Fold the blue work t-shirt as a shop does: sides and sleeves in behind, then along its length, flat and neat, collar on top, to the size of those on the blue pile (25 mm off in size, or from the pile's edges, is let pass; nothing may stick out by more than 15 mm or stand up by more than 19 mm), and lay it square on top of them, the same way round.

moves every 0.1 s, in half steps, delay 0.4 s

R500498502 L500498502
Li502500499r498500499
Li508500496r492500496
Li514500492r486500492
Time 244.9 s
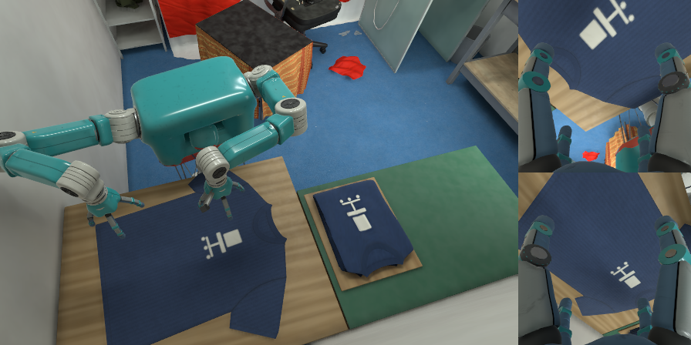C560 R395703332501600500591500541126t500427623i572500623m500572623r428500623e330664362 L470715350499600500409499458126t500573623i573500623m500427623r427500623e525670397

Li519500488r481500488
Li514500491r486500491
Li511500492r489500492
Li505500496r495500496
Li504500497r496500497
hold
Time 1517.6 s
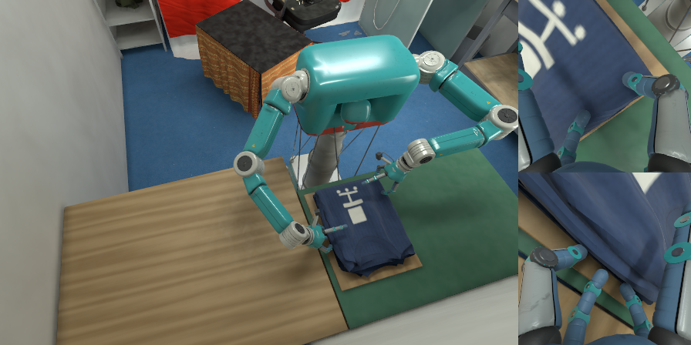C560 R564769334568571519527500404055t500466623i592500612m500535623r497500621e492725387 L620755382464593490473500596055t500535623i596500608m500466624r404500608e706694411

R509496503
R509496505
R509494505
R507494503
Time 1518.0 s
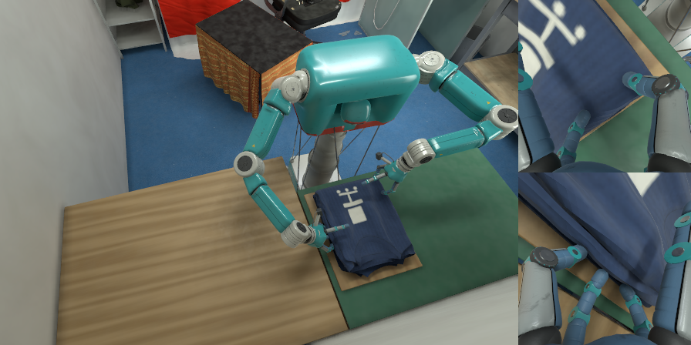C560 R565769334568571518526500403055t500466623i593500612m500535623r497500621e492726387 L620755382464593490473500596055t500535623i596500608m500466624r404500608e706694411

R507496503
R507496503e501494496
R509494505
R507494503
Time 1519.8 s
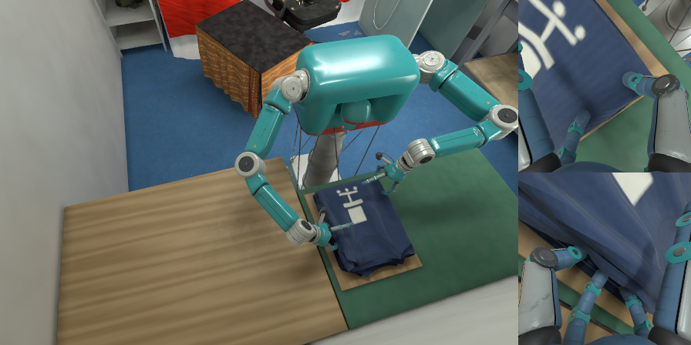C560 R569768335568571518526500403055t500466623i593500611m500535623r497500621e493725386 L620755382464593490473500596055t500535623i596500608m500466624r404500608e706694411

R475494498
R478492499
R484490500
hold
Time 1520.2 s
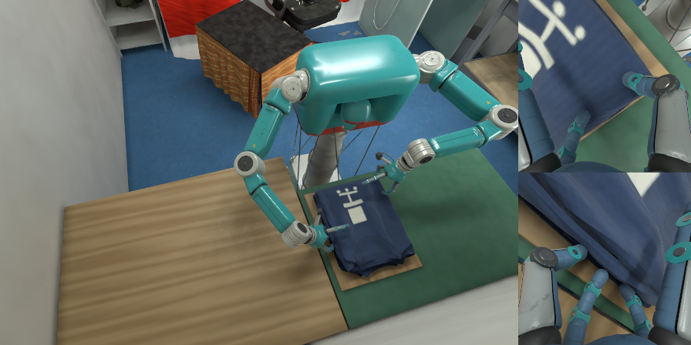C560 R565768334568571519527500404055t500466623i593500611m500535623r497500621e492724386 L620755382464593490473500596055t500535623i596500608m500466624r404500608e706694411

hold
R500492502 L500496500
R500488502498500502500 L502496498
R498478502499500506500 L503494491
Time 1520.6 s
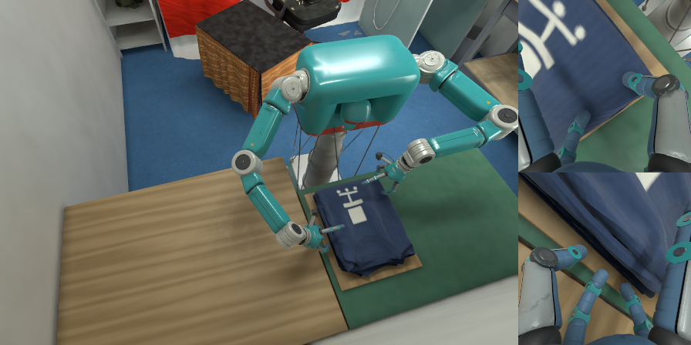C560 R560767333568571519527500404055t500466623i593500611m500535623r497500621e490723387 L620755382464593490473500596055t500535623i596500608m500466624r404500608e706694411

R501472504497500509500 L506494487
R503468506496500511500 L508492483
R503470508496502513500 L509492480500500498500
R503476508496502513500 L509492478
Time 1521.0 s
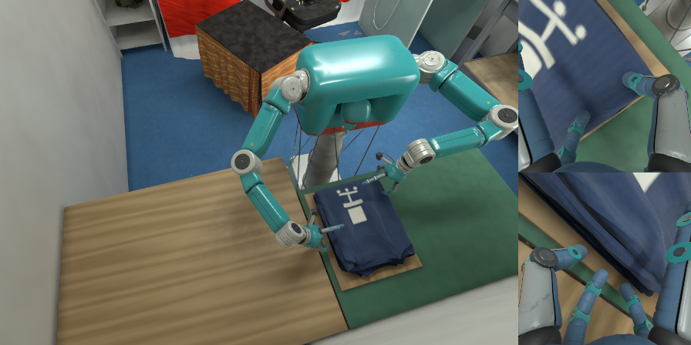C560 R560766333567572519527500404055t500466623i593500611m500535623r497500621e489723387 L620755382464593490473500596055t500535623i596500608m500466624r404500608e706694411

R507480507496500515500 L509492476
R509480509496500515500 L509490476
R512482510496500515500 L509490476
R516484512496500515500 L509490476502500498500
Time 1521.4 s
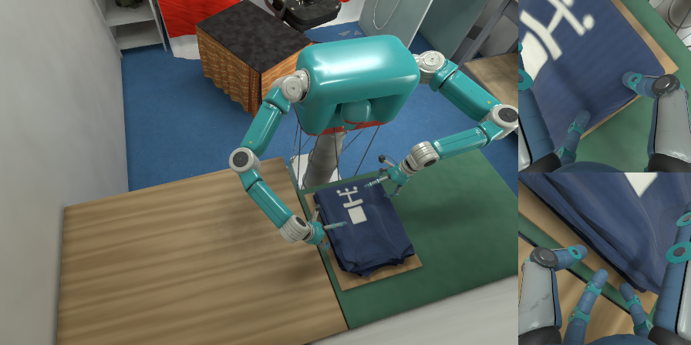C560 R560760334561577517526500404055t500466623i594500611m500535623r497500621e488719386 L622754378465593490473500596055t500535623i596500608m500466624r404500608e707694411

R518486513496500513500 L509492478
R522488515496500513500 L509492476
R524488515496500515500 L509490476
R525490517496500515500 L509490476500500498500
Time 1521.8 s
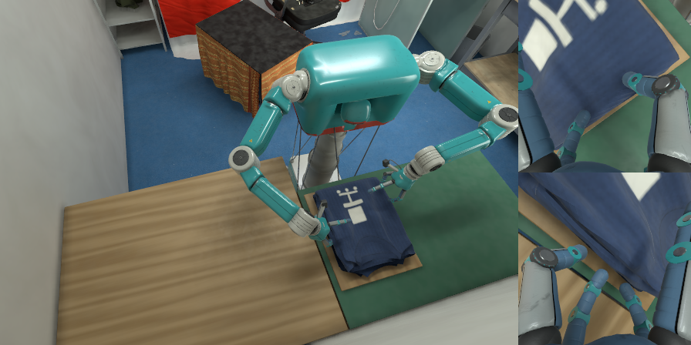C560 R562757336552584514526500403055t500466623i594500611m500535623r497500621e488715384 L624753373465593490473500596055t500535623i596500608m500466624r404500608e706693411

R525492517496500513500 L509492478
R522494515498498510500 L508492483
R520496511498500510500 L506492487
R513496508 L503494491
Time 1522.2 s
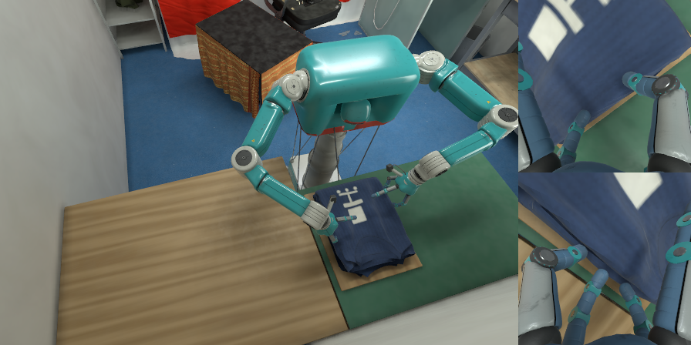C560 R567755338543590511526500403055t500466623i594500611m500535623r497500621e491712382 L626751367466594491473500596055t500535623i596500608m500466624r404500608e705693410

R509496507499500504500 L501496496
hold
L500498500
hold
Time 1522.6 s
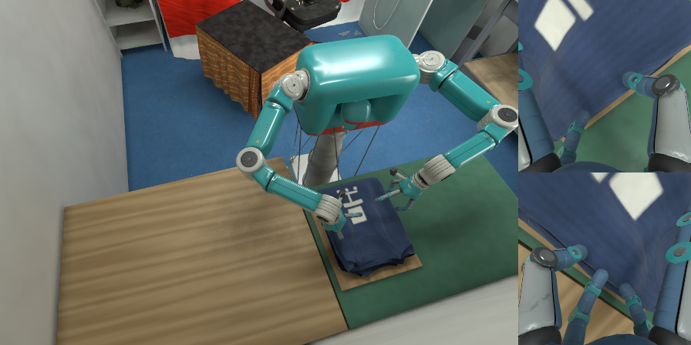C560 R572754341534594509526500403055t500466623i594500611m500535623r497500621e495710379 L628750362467594491473500596055t500535623i596500608m500466624r404500608e704693409

R498498502
Lr505500504
Lr517500512
Lr518500512
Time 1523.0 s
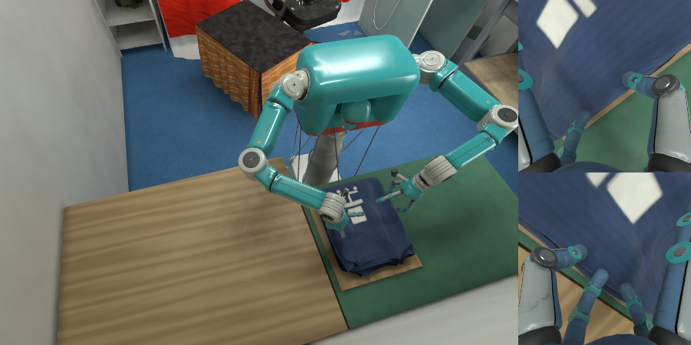C560 R573754342533594509526500404055t500466623i594500611m500535623r497500621e496710379 L628750362467594491473500596055t500535623i596500608m500466624r404500608e704693409

Lr519500511
Lr520500509
Lr520500507
Lr520500506
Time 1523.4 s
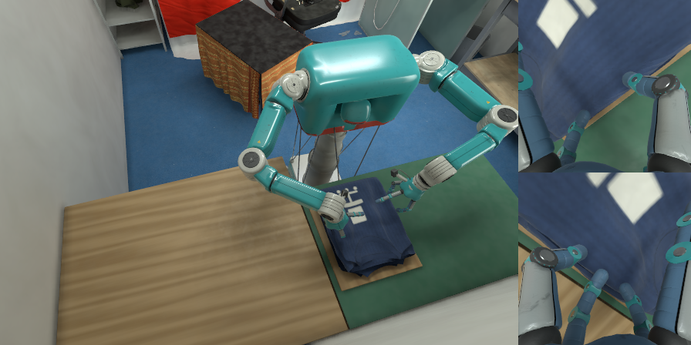C560 R573754342533594509526500404055t500466623i594500611m500535623r497500621e496710379 L628750362467594491473500596055t500535623i596500608m500466624r409500613e704693409

L500496502r521500504
Lr521500502
Lr521500501
Lr521500499
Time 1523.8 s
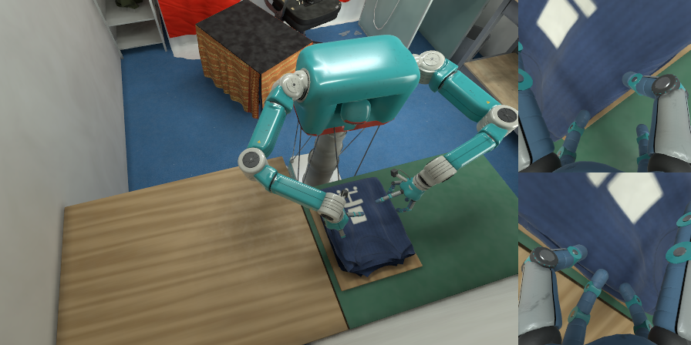C560 R573754342533594509526500404055t500466623i594500611m500535623r497500621e496710379 L628750362467594491473500596055t500535623i596500608m500466624r436500626e704693409

Lr520500497
Lr519500496
Lr500500498
Lr512500498
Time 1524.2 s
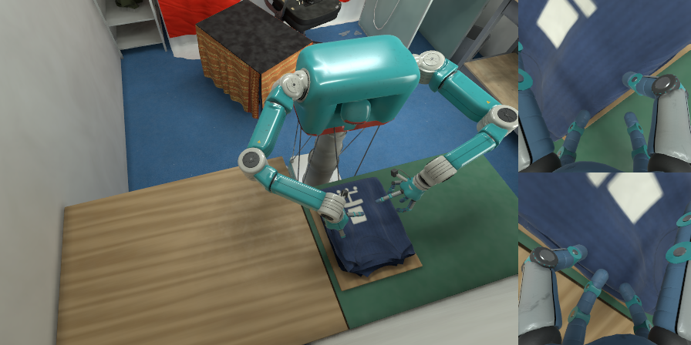C560 R573754342533594509526500404055t500466623i594500611m500535623r497500621e496710379 L628750362467594491473500596055t500535623i596500608m500466624r457500629e704693409

Lr513500497
Lr513500498
Lr514500496
hold
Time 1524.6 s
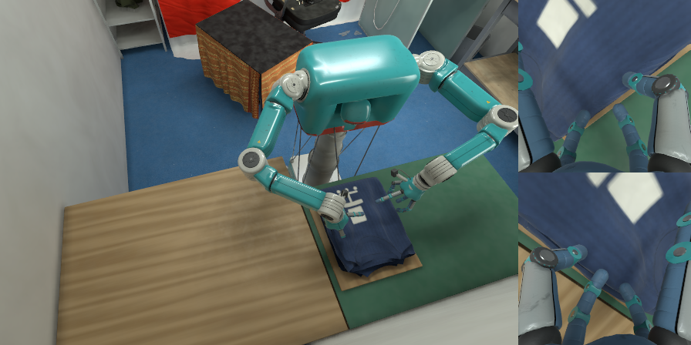C560 R573754342533594509526500404055t500466623i594500611m500535623r497500621e496710379 L628750362467594491473500596055t500535623i596500608m500466624r477500626e704693409

hold
hold
hold
hold
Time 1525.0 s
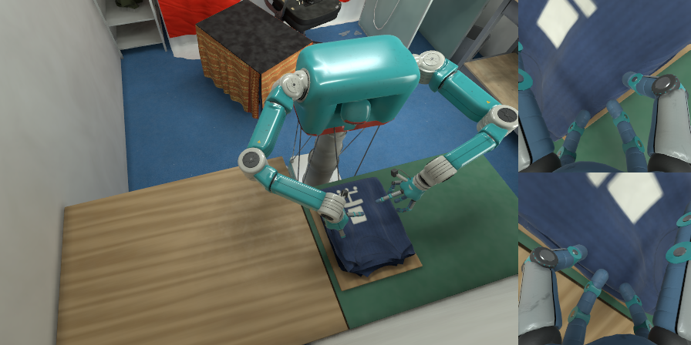C560 R573754342533594509526500404055t500466623i594500611m500535623r497500621e496710379 L628750362467594491473500596055t500535623i596500608m500466624r489500624e704693409

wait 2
L500498502
L500502502
R499502504 L500516500500502498500
R497506505500498500500 L500528498
R496510503 L500528498
R498510502 L500522500e498510500
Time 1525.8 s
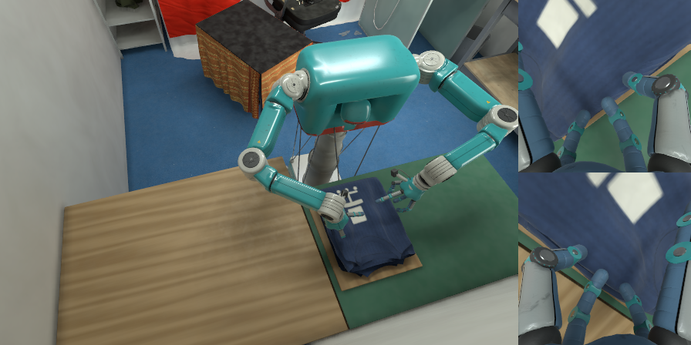C560 R573754342533594509526500404055t500466623i594500611m500535623r497500621e496710379 L628750362467594491473500596055t500535623i596500608m500466624r496500621e704693409

R501506504 L500512502e500502500
hold
hold
hold
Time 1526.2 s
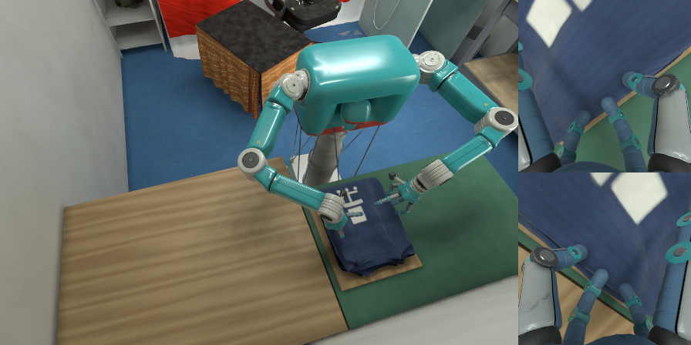C560 R572756342533594509527500404055t500466623i594500611m500535623r497500621e496710379 L628755361468594491474500597055t500535623i596500608m500466624r496500621e703696409

R500498502 L500498502
R500502500 L500502502
R500508500 L500506502
R498508502 L498508500
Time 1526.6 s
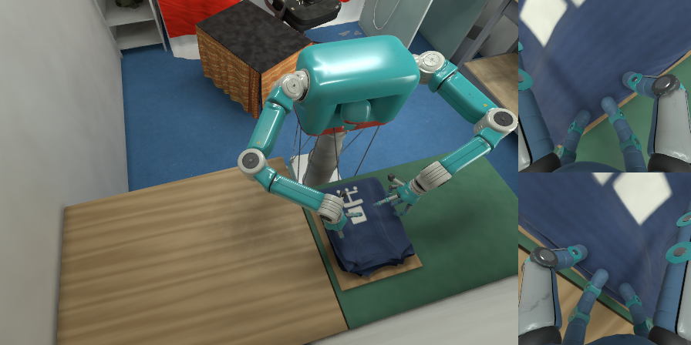C560 R572757342533594509527500404055t500466623i594500611m500535623r497500621e496711379 L628757361467594491474500597055t500535623i596500608m500466624r496500621e703696409

R498508502 L498510500
R498508502e498498500 L500510502
R500510502 L500508502498500500500
R500508502 L500508502
